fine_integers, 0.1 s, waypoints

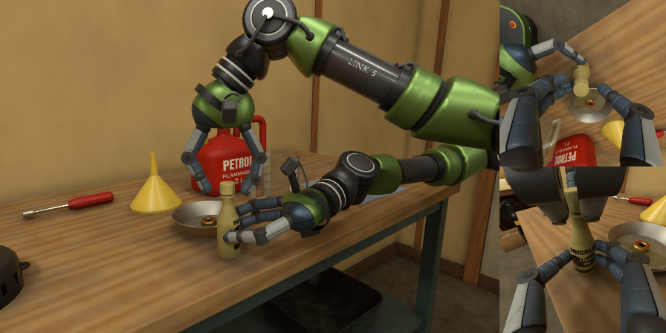R 726 124 45, 95 16 -27, 17 -99 0, 28, tips 0 -22 144, 12 23 147, -12 23 146. L 735 126 121, 0 1 -100, 98 19 0, 44, tips 0 30 145, 12 -30 147, -12 -31 146. Camera 643 608 266, 11 -97 -23, -99 -11 -1
72581,12371,4456,-24143,-2039,-18358,2838,0,-2216,14408,1151,2326,14653,-1152,2339,14645,73488,12580,12106,-19911,-24188,-96,4375,0,3031,14513,1151,-2970,14658,-1152,-3138,14602

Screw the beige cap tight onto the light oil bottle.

72542,12394,4459,-24116,-2095,-18325,1469,0,35,13543,1151,557,14099,-1152,461,13983,73463,12560,12308,-19837,-24216,-37,4465,0,3128,14505,1151,-3043,14682,-1151,-3031,14702
